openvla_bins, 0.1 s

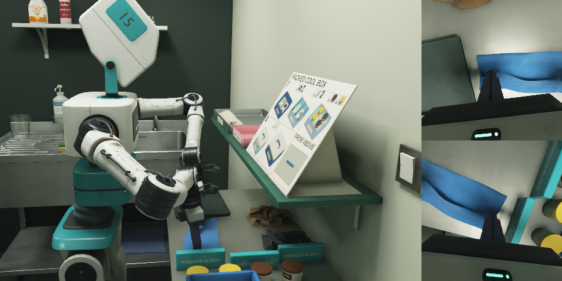R -41 357 1283, 12 95 27, 28 23 -93, 1. L -38 303 1499, 12 96 25, 14 23 -96, 2. Base. Camera 673, 1 -97 -24

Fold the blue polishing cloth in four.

128 128 128 128 128 128 0 128 128 128 128 128 128 30 128 128 128
